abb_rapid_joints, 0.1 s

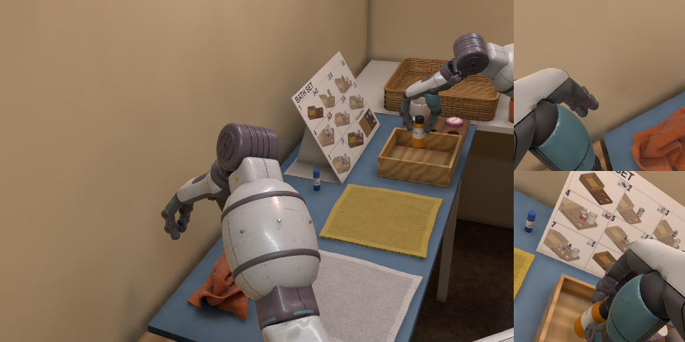R joints -2 74 57 127 69 -83 36, 547 -545 962, 0 1 -100, 97 -24 -1, 27, tips 22 34 153, 30 81 154, 6 82 154. L joints 109 39 -48 101 52 -98 44, 837 185 1034, 0 0 -100, -100 0 0, 119, tips 22 14 152, 30 -130 154, 6 -130 154. Torso joints 299. Camera 343 943 1693, 38 -77 -50, -91 -40 -8
T_ROB_R: MoveAbsJ [-1.6,73.7,57.4,127.1,69.1,-83.5,35.8], vmax, fine, tool0;
T_ROB_R: g_MoveTo 27.3;
T_ROB_R: Set_thumb [21.9,34.1,152.7];
T_ROB_R: Set_index [30.2,81.5,154.1];
T_ROB_R: Set_middle [5.9,82.3,154.5];
T_ROB_L: MoveAbsJ [108.9,38.7,-47.8,100.5,52.0,-98.2,43.7], vmax, fine, tool0;
T_ROB_L: g_MoveTo 119.0;
T_ROB_L: Set_thumb [21.5,13.6,151.9];
T_ROB_L: Set_index [29.9,-129.6,153.6];
T_ROB_L: Set_middle [5.8,-130.1,154.5];
Set_torso [299.4];

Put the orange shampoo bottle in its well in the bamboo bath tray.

T_ROB_R: MoveAbsJ [-1.2,70.0,59.9,123.6,69.1,-85.2,29.0], vmax, fine, tool0;
T_ROB_R: g_MoveTo 12.4;
T_ROB_R: Set_thumb [21.9,40.1,151.6];
T_ROB_R: Set_index [30.0,78.0,153.3];
T_ROB_R: Set_middle [5.8,80.0,153.8];
